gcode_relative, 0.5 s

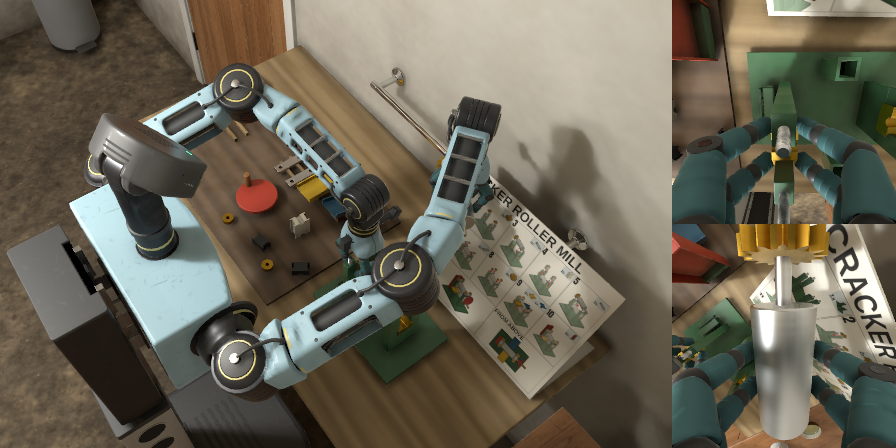R 593 -151 1092, -1 -1 -100, 83 -55 0, 42, tips 19 -29 130, 19 29 131, -19 29 131, -19 -29 131. L 406 -90 959, -1 1 -100, 0 -100 -1, 17, tips 19 17 131, 19 -16 130, -19 -16 130, -19 17 130. Base. Camera -42 -641 2119, 33 47 -82, 81 -58 -1

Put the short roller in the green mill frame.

T1 G91 G1 X0.0 Y0.0 Z0.0 A0.0 B0.0 C0.0 S27.2
T2 G91 G1 X-0.2 Y-0.2 Z-25.8 A0.0 B0.0 C0.0 S1.9
